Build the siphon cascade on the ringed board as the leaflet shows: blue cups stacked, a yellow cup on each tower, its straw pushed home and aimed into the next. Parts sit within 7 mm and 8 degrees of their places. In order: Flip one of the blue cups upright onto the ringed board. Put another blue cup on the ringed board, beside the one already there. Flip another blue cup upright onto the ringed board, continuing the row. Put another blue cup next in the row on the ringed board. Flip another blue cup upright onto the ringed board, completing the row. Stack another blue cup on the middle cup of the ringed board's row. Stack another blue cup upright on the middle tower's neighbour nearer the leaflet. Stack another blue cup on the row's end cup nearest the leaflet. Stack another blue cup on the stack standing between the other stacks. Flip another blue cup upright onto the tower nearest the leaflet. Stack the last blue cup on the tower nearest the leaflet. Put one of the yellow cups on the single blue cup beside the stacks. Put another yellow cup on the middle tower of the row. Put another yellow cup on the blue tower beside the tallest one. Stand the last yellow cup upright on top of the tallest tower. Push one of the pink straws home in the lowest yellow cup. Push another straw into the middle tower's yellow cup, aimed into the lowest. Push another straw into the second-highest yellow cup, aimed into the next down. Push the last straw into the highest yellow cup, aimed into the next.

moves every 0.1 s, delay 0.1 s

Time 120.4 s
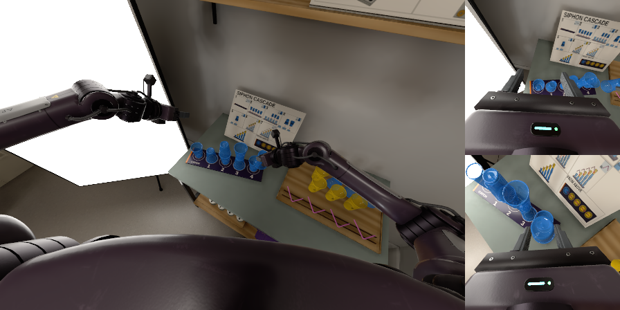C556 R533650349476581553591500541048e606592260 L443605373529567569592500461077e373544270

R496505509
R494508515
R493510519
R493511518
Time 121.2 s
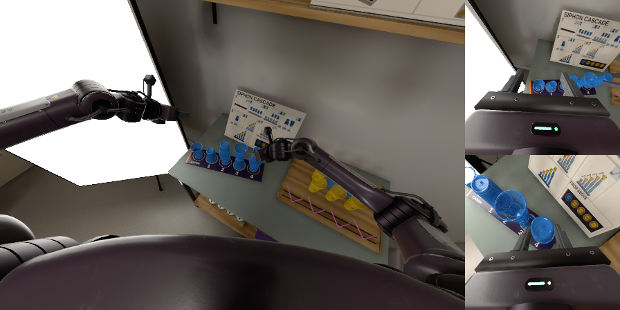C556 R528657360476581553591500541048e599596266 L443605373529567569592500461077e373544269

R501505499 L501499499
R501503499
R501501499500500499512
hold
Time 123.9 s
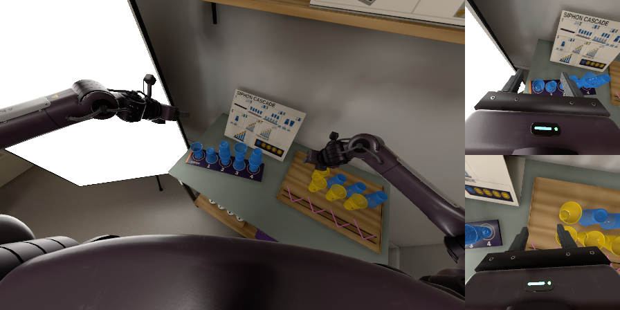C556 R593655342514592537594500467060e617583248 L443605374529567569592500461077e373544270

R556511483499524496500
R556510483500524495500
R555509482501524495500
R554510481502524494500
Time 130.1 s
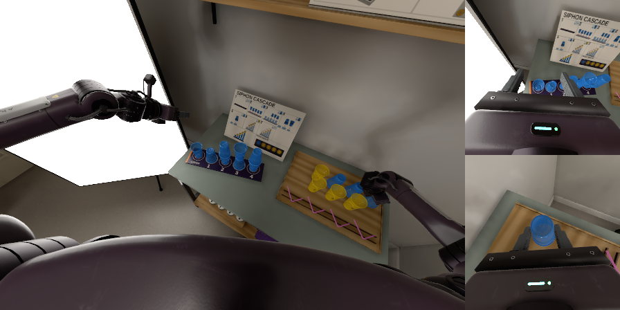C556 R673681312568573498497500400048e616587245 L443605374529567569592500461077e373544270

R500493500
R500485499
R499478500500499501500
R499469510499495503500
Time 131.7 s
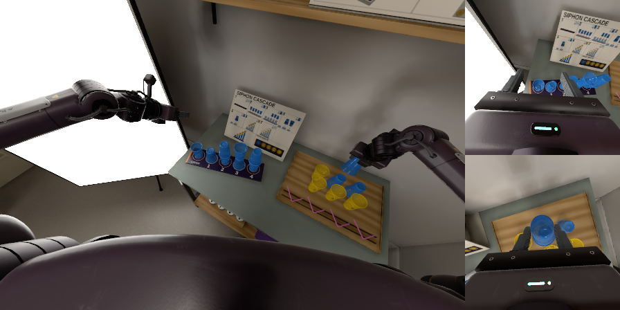C556 R633644340531589534575498434048e623573243 L443605374529567569592500461077e373544270

R445488509502479503500
R446489509503480502500
R446489508504481502500
R446489508504481502500
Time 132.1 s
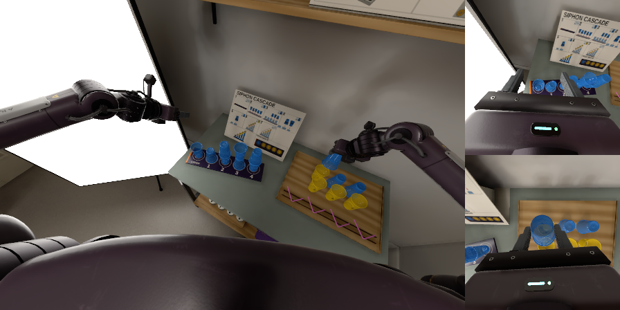C556 R609639345516588544592503461048e623573243 L443605374529567569592500461077e373544270

R446490508504482501500
R446490507505483501500
R445490506505483501500
R445490505505484500500
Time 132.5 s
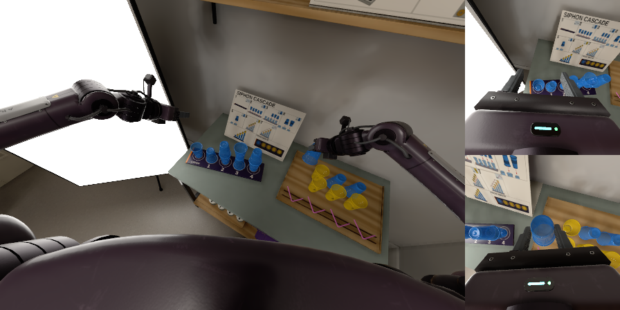C556 R585634349501585552599506488048e621576246 L443605374529567569592500461077e373544270

R446490505505485500500
R446491504506486500500
R446492504506486500500
R446493503505488499500
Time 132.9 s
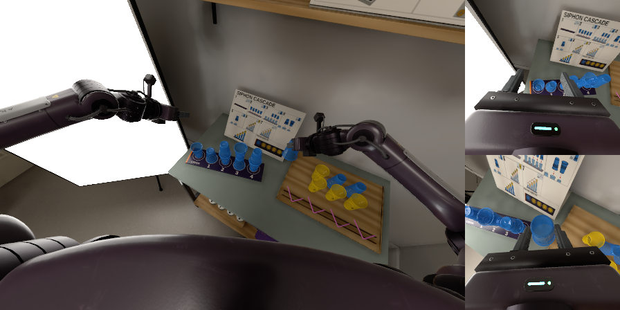C556 R564631351490581557599506508048e617581252 L443605374529567569592500461077e373544270

R446492502505489499500
R445493501505489500500
R447493501506490500500
R451494501506491499500
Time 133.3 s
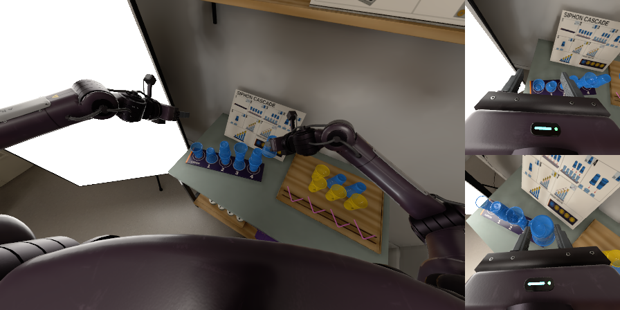C556 R537628353480576561596503528048e610587260 L443605373529567569592500461077e373544270

R458495502505492499500
R471500503503495500500
R484503504
R494502502
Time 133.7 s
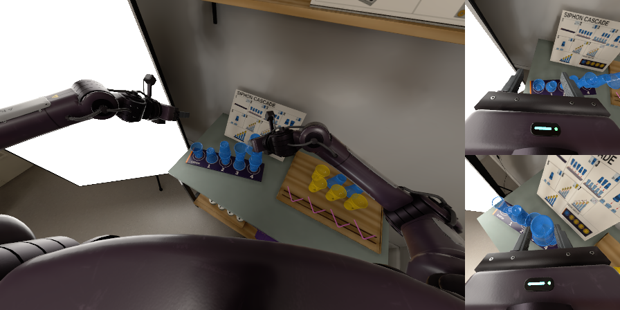C556 R521627354475573563593500537048e602591267 L443605373529567569592500461077e373544270

R500500499500499500500
hold
hold
hold
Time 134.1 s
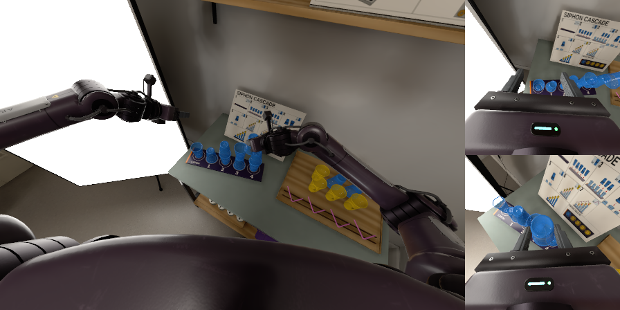C556 R520628355474573563592500538048e601592268 L443605373529567569592500461077e373544270

hold
R502500499
hold
R502500499
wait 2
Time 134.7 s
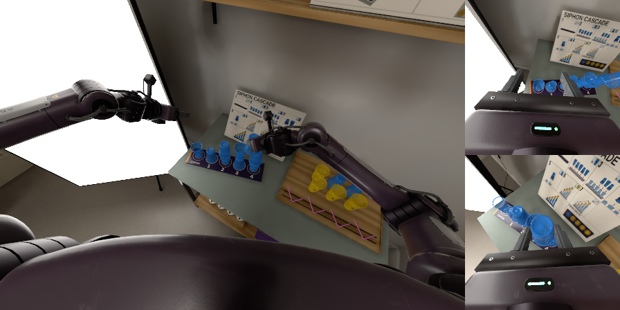C556 R520628355474573563592500538048e601592268 L443605373529567569592500461077e373544270

hold
R496501503
R490504508
R483507514
R479510518
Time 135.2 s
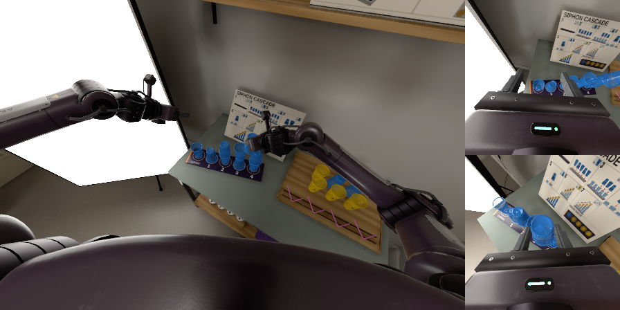C556 R518629357474573563592500538048e599592270 L443605373529567569592500461077e373544270

R480511517
R484510513
R492510507
R498510501
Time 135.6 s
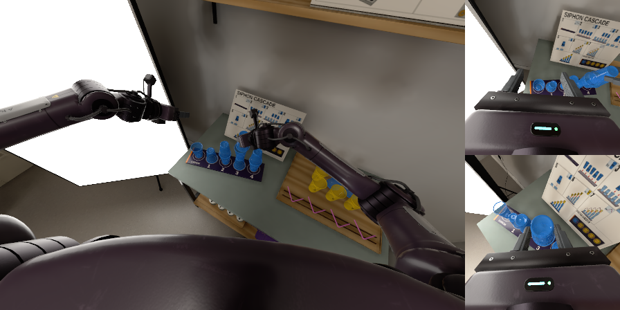C556 R509634364474573563592500538048e591594276 L443605373529567569592500461077e373544270

R500508499
R501506499
R501503499
R501501498500500500512
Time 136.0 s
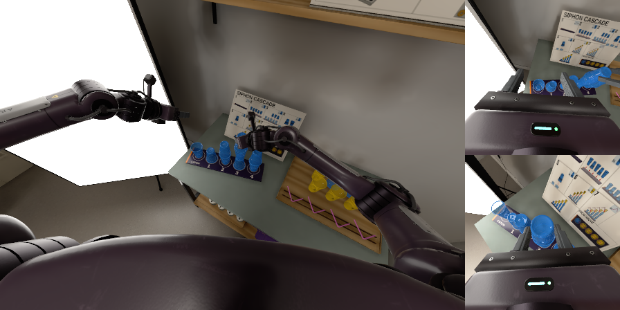C556 R508638365474573563592500538048e590595276 L443605373529567569592500461077e373544270

hold
hold
R501499499
hold
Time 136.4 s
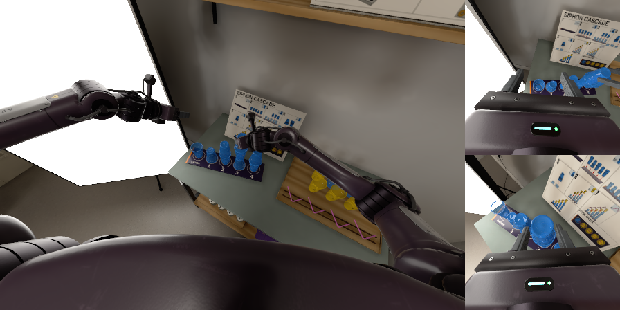C556 R508638365474573563592499538060e591595276 L443605373529567569592500461077e373544270

hold
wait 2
R501497499
R501493499
R501485498e496501502
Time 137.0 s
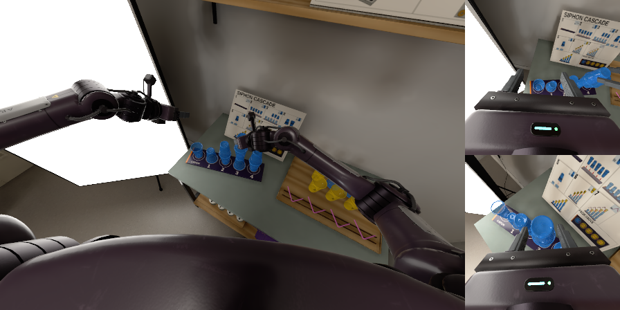C556 R508638365474573563592500538060e591595276 L443605373529567569592500461077e373544270

R503479498500501501500
R517479495498504501500
R534483492496507501500
R546494489494510502500
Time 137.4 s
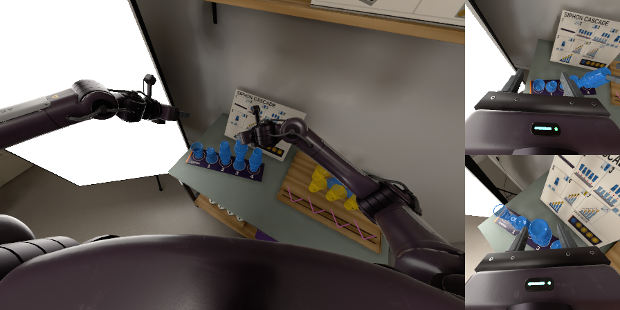C556 R513629364476574563594501534060e591594275 L443605373529567569592500461077e373544270

R554504488493512502500
R556509487493512502500
R555511487493513502500
R554512487493514501500
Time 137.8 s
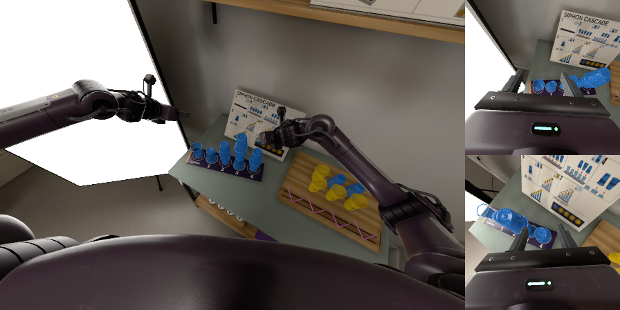C556 R536631359484579559598507517060e600593268 L443605373529567569592500461077e373544270

R553514488494514501500
R553515488494514501500
R553516488494514501500e513496481
R553517487495515501500
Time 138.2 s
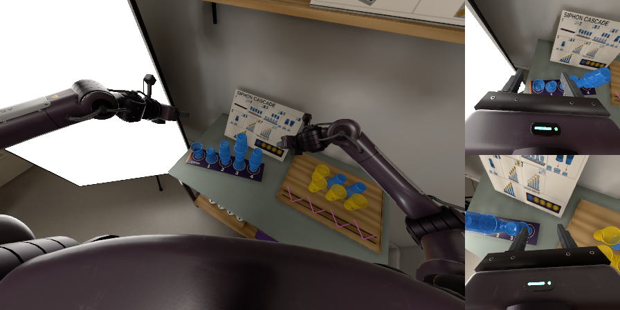C556 R559638354495585553599510495060e609590259 L443605373529567569592500461077e373544270

R553518487495516501500
R552518487495516500500
R552518487496516500500
R551518487496516500500
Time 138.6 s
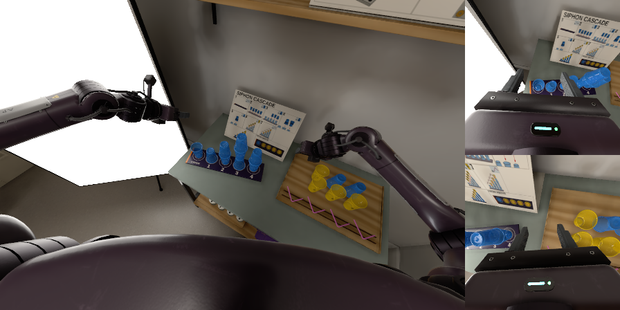C556 R582646349506588547595510471060e614587251 L443605373529567569592500461077e373544270

R552518486496516499500
R552517484497517499500
R551517483497517499500
R550517482498517499500
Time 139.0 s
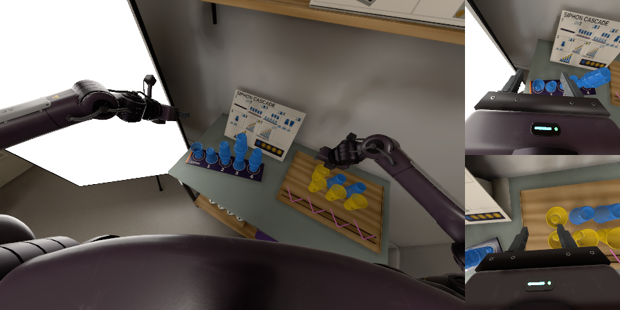C556 R605654343517591539585507447060e618584245 L443605373529567569592500461077e373544270

R550516480498518498500
R549515479498519498500
R549515477499519498500
R548515476500519497500
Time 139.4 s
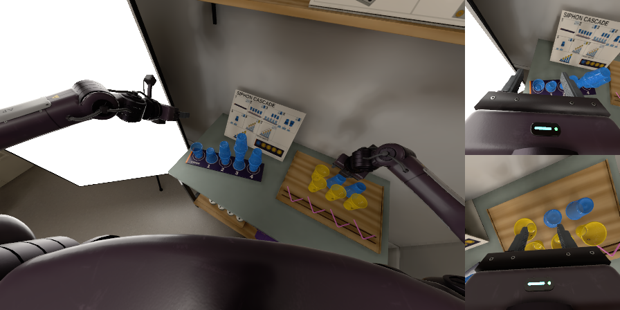C556 R627662335528591529567503426060e620581241 L443605374529567569592500461077e373544270

R547515474500519496500
R543513476500517496500
R537512479500515497500
R524511486500510498500
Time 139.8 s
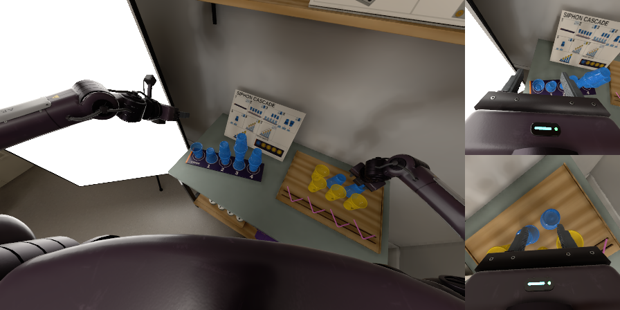C556 R647668325540590520544501410060e621580238 L443605374529567569592500461077e373544270

R509510493500504498500
R502506497500501499500
hold
hold
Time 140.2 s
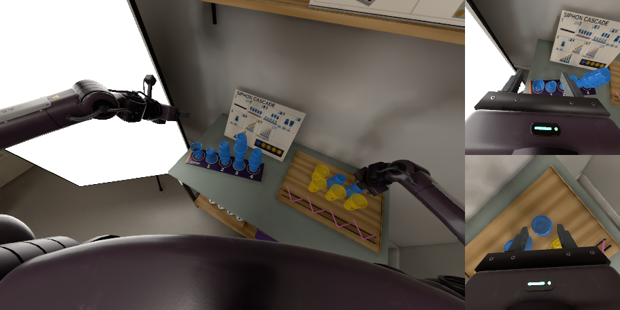C556 R652672322542589517538500408060e620582238 L443605374529567569592500461077e373544270

hold
hold
hold
R498499499
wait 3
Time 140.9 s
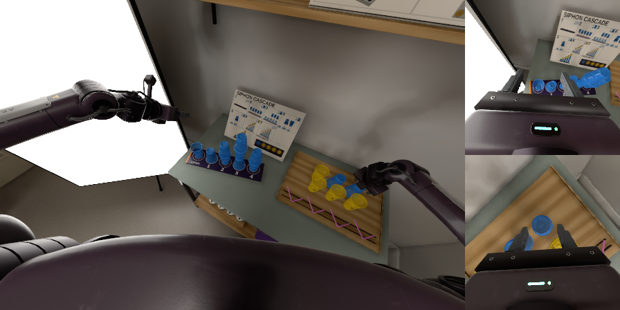C556 R652672322542589517538500408060e620582238 L443605374529567569592500461077e373544270

R501501501
R502504502
R503507503
R504510503501500499500
R503511501
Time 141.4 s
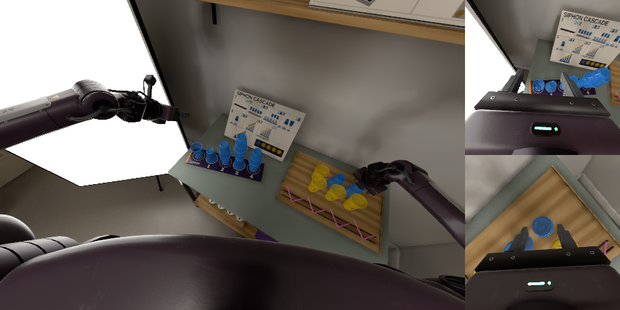C556 R653674323542589517538500408060e619583239 L443605374529567569592500461077e373544270

R500509500
R499505500
R499503499
hold
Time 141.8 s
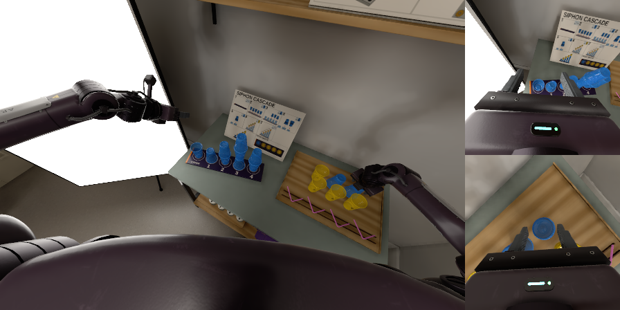C556 R653678324543589518538500408060e618585240 L443605374529567569592500461077e373544270

hold
R500499498500500500487
hold
hold
